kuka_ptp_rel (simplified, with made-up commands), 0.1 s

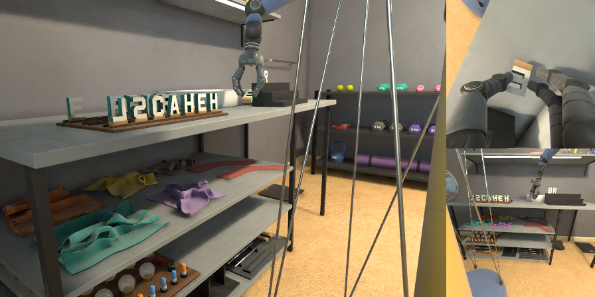R joints 71 61 -99 98 -62 -3 92, 661 -423 875, -3 18 -98, 84 53 7, 36, tips 0 -26 178, 15 40 178, -15 24 180. Torso joints 907. Base. Camera -119 645 906, 64 -74 -21, -76 -66 -2

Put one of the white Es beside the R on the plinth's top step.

PTP_REL {A1 0.99, A2 -0.76, A3 -2.00, A4 3.01, A5 -0.50, A6 -6.83, A7 -3.66}
GRIP(21.1)
